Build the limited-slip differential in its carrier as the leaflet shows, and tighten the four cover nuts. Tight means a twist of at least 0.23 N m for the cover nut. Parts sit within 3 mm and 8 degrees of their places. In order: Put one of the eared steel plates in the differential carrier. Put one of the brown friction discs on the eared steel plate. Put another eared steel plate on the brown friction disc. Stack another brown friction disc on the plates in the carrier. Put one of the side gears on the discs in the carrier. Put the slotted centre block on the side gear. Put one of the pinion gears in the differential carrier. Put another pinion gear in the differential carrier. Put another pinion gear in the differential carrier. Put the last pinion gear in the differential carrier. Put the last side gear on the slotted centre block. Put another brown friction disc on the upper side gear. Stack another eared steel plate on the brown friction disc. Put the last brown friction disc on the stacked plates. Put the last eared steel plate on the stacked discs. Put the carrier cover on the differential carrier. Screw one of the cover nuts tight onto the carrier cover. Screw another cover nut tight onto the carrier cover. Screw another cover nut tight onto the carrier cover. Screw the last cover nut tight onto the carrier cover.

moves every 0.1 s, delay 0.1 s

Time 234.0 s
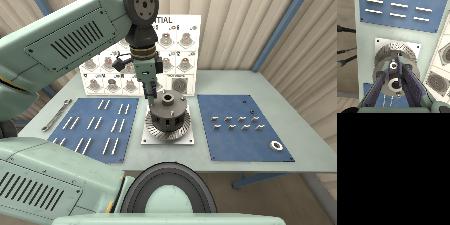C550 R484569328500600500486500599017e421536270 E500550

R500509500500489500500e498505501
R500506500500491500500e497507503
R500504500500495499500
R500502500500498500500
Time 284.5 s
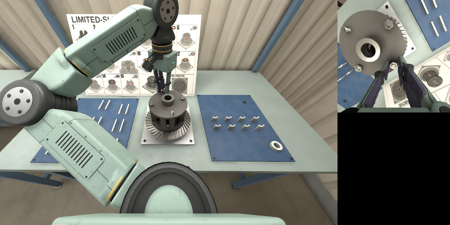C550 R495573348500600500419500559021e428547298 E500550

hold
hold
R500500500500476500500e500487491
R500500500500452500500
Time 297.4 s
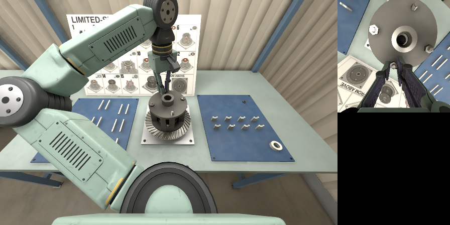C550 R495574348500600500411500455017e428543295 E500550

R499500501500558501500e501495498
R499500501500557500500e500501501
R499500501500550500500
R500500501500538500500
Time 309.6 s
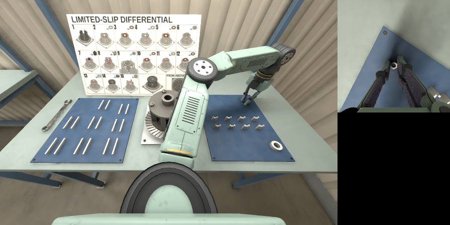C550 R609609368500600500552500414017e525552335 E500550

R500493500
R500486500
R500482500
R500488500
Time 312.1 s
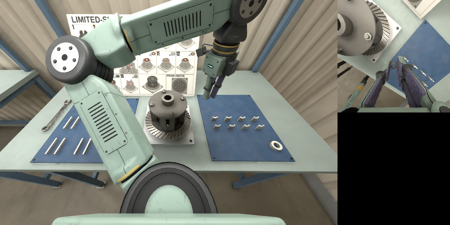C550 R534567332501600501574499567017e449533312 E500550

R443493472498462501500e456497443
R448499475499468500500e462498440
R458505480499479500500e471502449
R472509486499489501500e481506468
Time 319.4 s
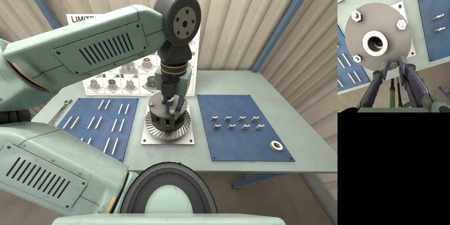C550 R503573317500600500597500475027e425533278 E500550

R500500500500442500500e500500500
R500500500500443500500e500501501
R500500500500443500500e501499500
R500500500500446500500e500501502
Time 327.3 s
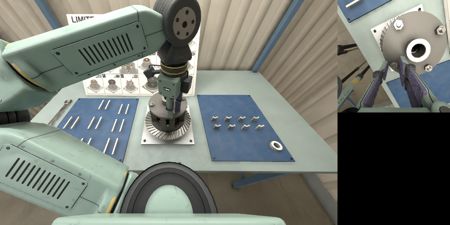C550 R503573317500600500539500592027e425533277 E500550

R500500500500500500500
hold
R500500500500500500485
hold
hold
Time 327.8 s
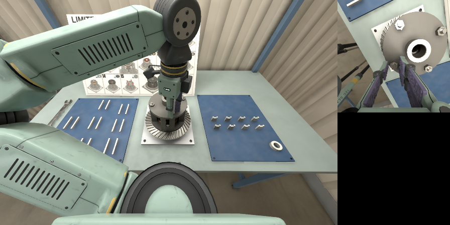C550 R503573317500600500539500592023e425533277 E500550

hold
hold
hold
R500499500500504500493
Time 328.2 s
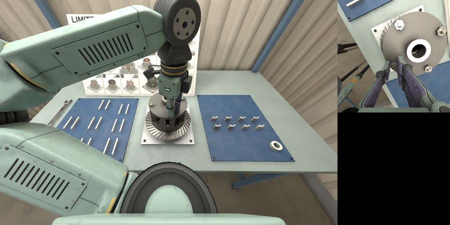C550 R503573317500600500539500592017e425533277 E500550

R500499500500523500500e497517517
R500499500500544500500
R500500500500554500500e498524524
R500500500500558500500e500514514
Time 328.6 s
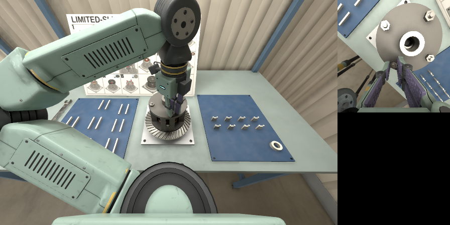C550 R503573317500600500574500567017e424539283 E500550

R500500500500557500500e500505505
R500500500500556500500e500501501
R499500499500556500500e500499499
R499500499500557500500e500499498
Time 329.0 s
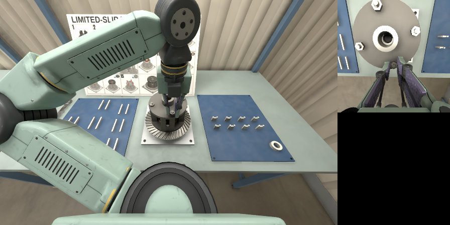C550 R503573317500600500599500490017e424543287 E500550

R499500499500556500500e500499498
R499500500500558500500e500500499
R499500500500558500500e501498499
R499500500500556501500e500498499
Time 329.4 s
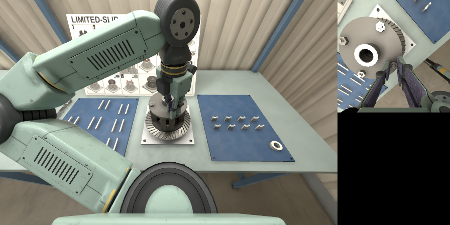C550 R503573317500600500559500419017e424543287 E500550

R499500500500557501500e500497498
R499500500500557500500e500499498
R499500500500557500500e500499498
R499500500500556500500e501498499
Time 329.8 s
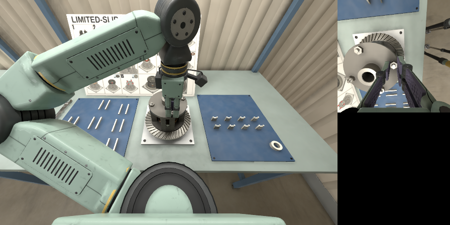C550 R503573317500600500480500402017e424542286 E500550

R499500500500558501500e500503504
R499500500500556501500e500504505
R499500500500557500500e500503502
R499500500500557500500e500499499
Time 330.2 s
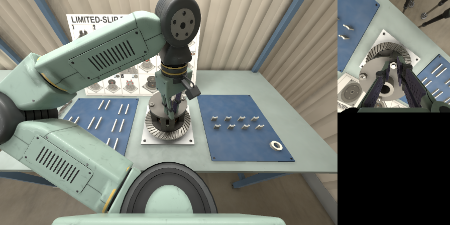C550 R503573317500600500414500449017e424543288 E500550

R499500501500558500500e500498498
R499500501500557500500e500498498
R499500500500557500500e501502502
R500500500500554500500e500503503
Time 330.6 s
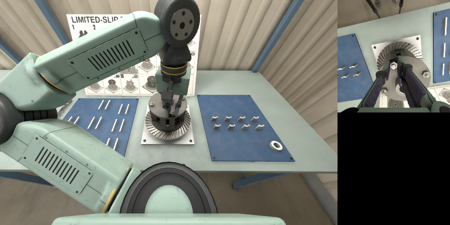C550 R503573317500600500405500530017e424543287 E500550

R500499500501545500500e501506507
R500499500501532500510
R500499500500518500500
hold
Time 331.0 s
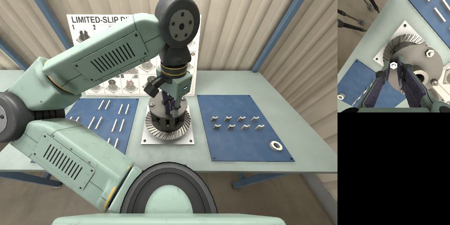C550 R503573317500600500438500578019e424547290 E500550

hold
hold
hold
R500501500500476500500e499483483
R500500500500453500500
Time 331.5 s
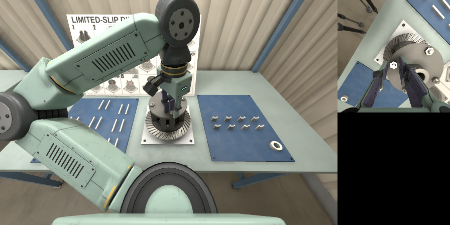C550 R503573317500600500439500579027e424548292 E500550

R500499500500442500500e502460461
R500500500500443500500e503470470
R500500500501444500500e502488487
R500500500500443500500e500497496
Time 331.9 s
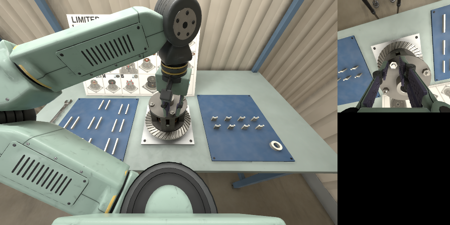C550 R503573317500600500401500516027e425534279 E500550

R499500501500443499500e500502501
R500500500500443500500e499501500
R500500500500443500500e499502501
R500500500500443500500e500500500
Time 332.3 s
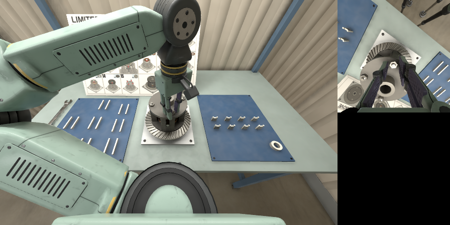C550 R503573317500600500423500437027e425533278 E500550

R500500500500442500500e499502501
R500501500500443500500e500500500
R500501500500443500500e499502501
R500500500500443500500e500500500
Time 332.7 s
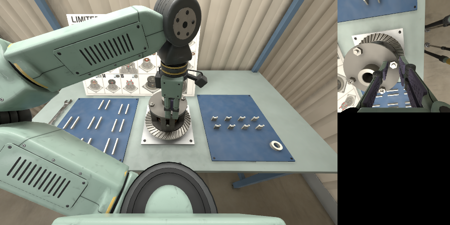C550 R503573317500600500496500400027e425533278 E500550

R500500500500443500500e500501501
R500500500500443500500e500500499
R500500500500443500500e500501501
R500500500500442500500e500500500
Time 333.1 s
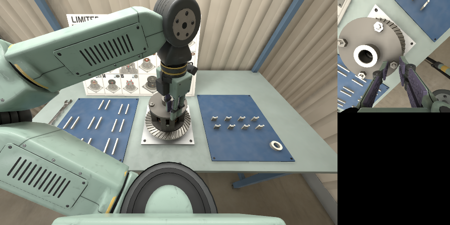C550 R503573317500600500571500430027e425534278 E500550

R500500500500443500500e501497498
R500500500500443501500e500499499
R500500500500443500500e500500500
R500500500500442500500e499502501
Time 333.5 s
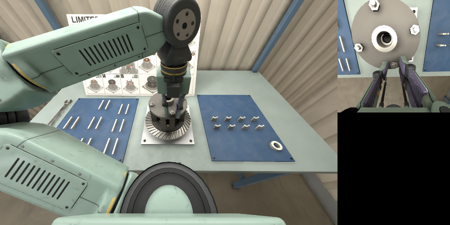C550 R503573317500600500600500497027e425533277 E500550

R500500500500442500500e500499499
R500500500500444500500e500501501
R500500500500453500500e500500500
R500501500500465500500e500499499
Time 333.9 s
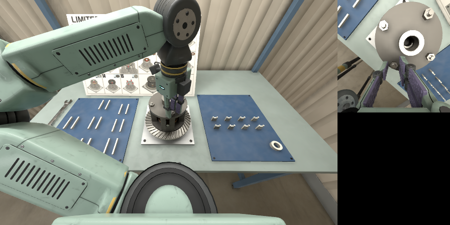C550 R503573317500600500561500579027e425533277 E500550

R500500500500481500500
R500500500500493500500
Re500501502
hold
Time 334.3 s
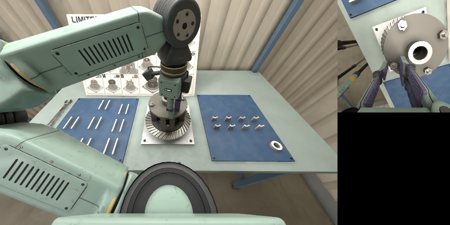C550 R503573317500600500532500595027e425533277 E500550

hold
R500500500500501500485
hold
R500500500500500500500
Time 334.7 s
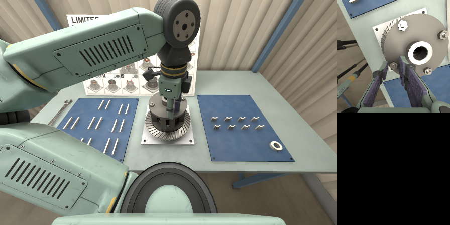C550 R503574317500600500532500595026e425533277 E500550

hold
hold
hold
R500500500500504500493
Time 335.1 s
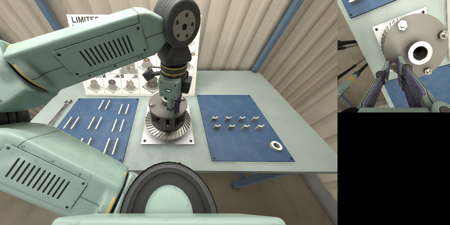C550 R503574317500600500532500595017e425533277 E500550

R500500500500523500500
R500500500500545500500
R500500500500556500500e498527526
R500500499500557500500e500513512
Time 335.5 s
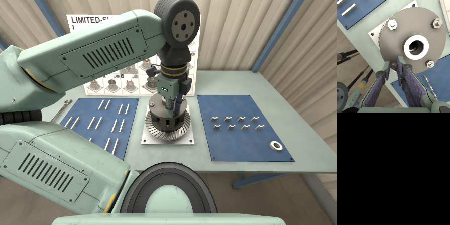C550 R503574317500600500561500579017e424539283 E500550

R500500499500558500504e500503503
R500500499500557500500e500502502
R500500499500557500500e500500500
R499500499500558500500e500501499
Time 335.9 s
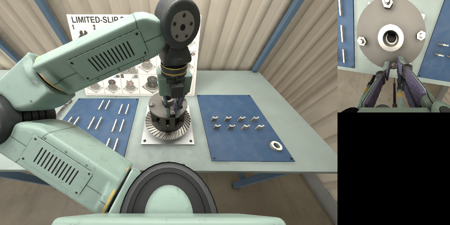C550 R503574317500600500600500507017e424543287 E500550

R499500499500558501500e500498498
R499500499499558501500e501498500
R499500499499557501500e500497498
R499500499499557500500e500499499
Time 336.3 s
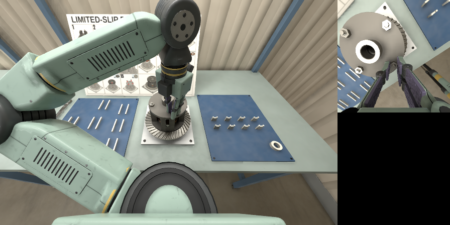C550 R503574317500600500570500429017e424543287 E500550

R499500499500558500500e500503502
R499500500500557500500e500500500
R499500500500558501500e500499500
R499500500500558501500e500497498
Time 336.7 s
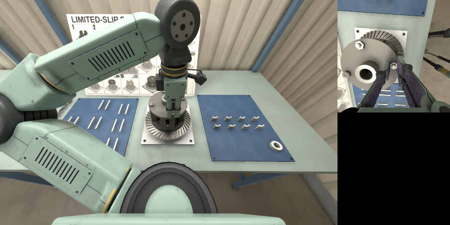C550 R503574317500600500494500400017e424543287 E500550

R498500500500557501500e500500499
R499500500500558500500e500498497
R499500501500557500500e500499499
R499500501500558501500e500502503
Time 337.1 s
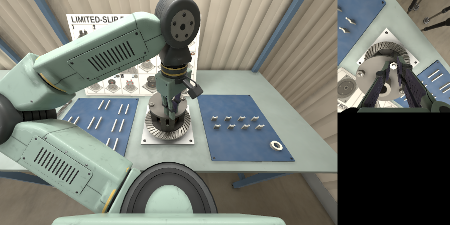C550 R503574317500600500428500431017e424543287 E500550

R499500501500558501500e500500501
R499500501500557500500e500500500
R499500501500557500500e500502502
R499500501500555500500e500504503
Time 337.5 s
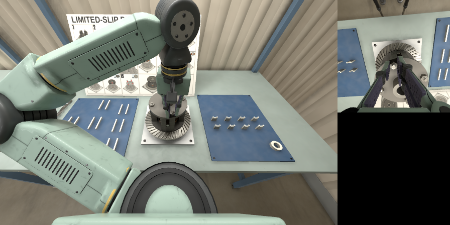C550 R503574317500600500402500520017e424543287 E500550

R500500501500545500500e501509509
R500500501501531500510
R500500501501517500500
R500500500
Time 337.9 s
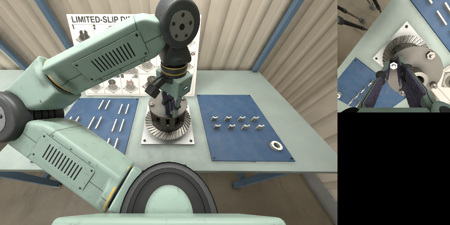C550 R503574317500600500434500575018e424547291 E500550

hold
hold
hold
R500500500500477500500e499483484
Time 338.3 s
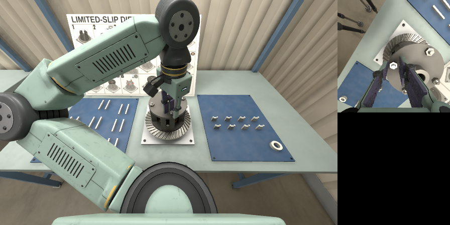C550 R503574317500600500439500579027e424548292 E500550

R500500500500455500500
R500499499500446500500e501462464
R500500500500446499500
R500500500500445499500e503481480
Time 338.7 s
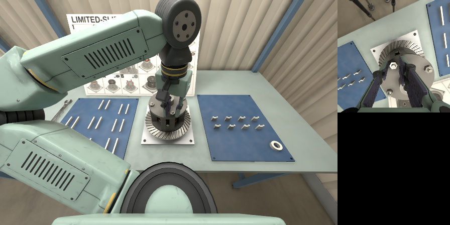C550 R503574317499600500408499538027e424538282 E500550

R500500500500446500500e501497497
R500500501500446500500e499503503
R500500500500446500500e499500499
R500500500500446500500e500498497
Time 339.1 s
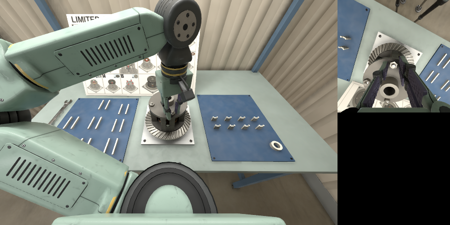C550 R503574317500600500413500451027e425533278 E500550

R500500500500444500500e500499498
R500500500501446500500e500501501
R500500500501446500500e499502502
R500500500500446500500e499503503
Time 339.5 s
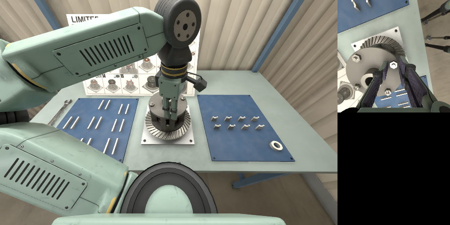C550 R503574317499600500475500403027e425533277 E500550

R500500500500445500500e499503502
R500500500500446500500e500501501
R500500500500446500500e500498498
R500500500500444500500e500498498
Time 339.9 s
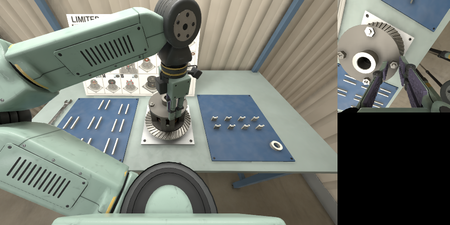C550 R503574317500600500554500416027e425534278 E500550

R500500500500446500500e499501500
R500500502501445500500e500502503
R500500504501446500500e500503505
R500500504500455500500e500500502
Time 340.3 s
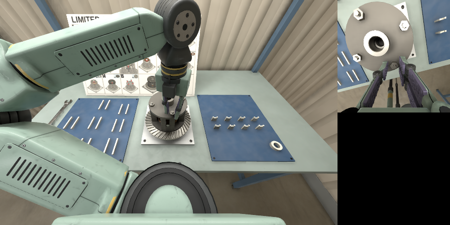C550 R503574318500600500598500480027e425534278 E500550

R499500502500467500500e500499499
R499499500500481500500
hold
R500500500
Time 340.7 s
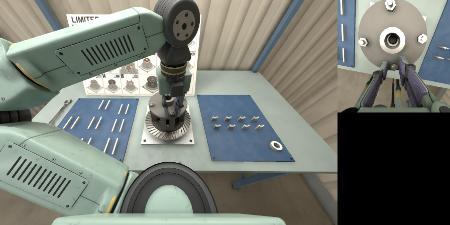C550 R503574319500600500598500521027e425533278 E500550

hold
R500500500500500500482
hold
hold
hold
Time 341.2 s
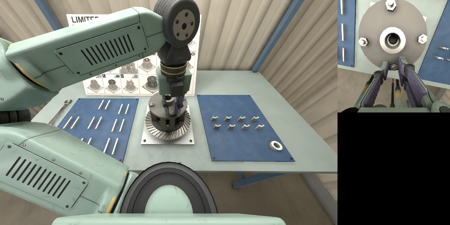C550 R503574319500600500598500521024e425533278 E500550

hold
hold
R500500500500504500500
R501500500500524500500
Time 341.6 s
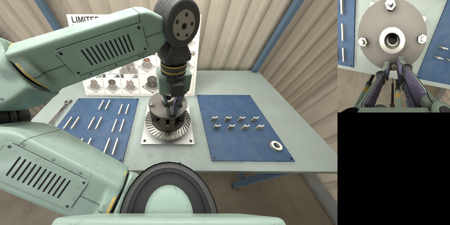C550 R503574319500600500598500521016e425533278 E500550

R501500500500545500500e497532532
R502500499500555500500e499527528
R502500499500558500500e500513514
R501500498500558500500e501501502
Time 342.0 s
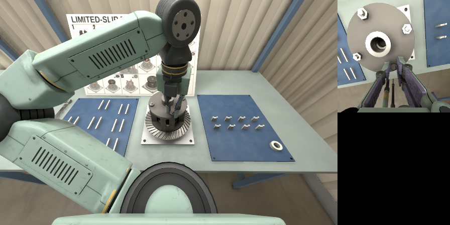C550 R504574318500600500595500468016e424542287 E500550

R501500498500557500500e501500500
R501500498500559500500e500501501
R500500498500559500500e500499499
R500500498500558501500e500499500
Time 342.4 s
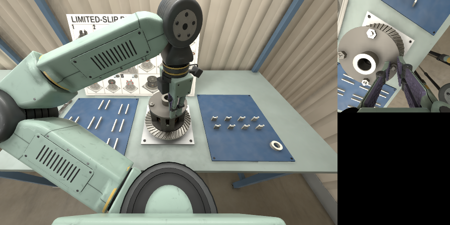C550 R504574318500600500548500412016e424543288 E500550

R499500498500558501500e500498498
R499500498500559500500e499500498
R498500498500557500500e499499496
R498500498500557501500e499501499
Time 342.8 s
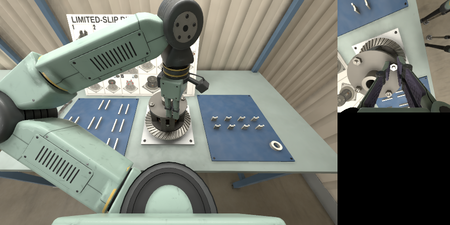C550 R504574317500600500455500411016e424543288 E500550

R497500499500558501500e499499497
R497500499500558501500e499500498
R497500500500557501500e499499497
R497500500499557501500e499501499
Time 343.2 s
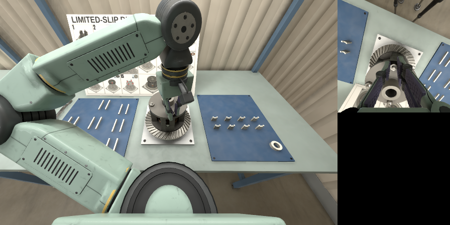C550 R503574316500600501403500475016e423543287 E500550

R497500501500558501500e499499497
R497500501500559500500e499508505
R498500501500554500500e500515513
R498500501500541501500e501508508
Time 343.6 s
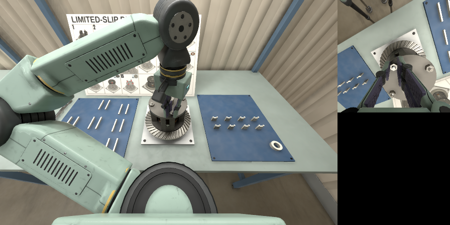C550 R502574316500600500416500555016e423545287 E500550

R499500501500524501500
R500500501500511500500
hold
R500500500
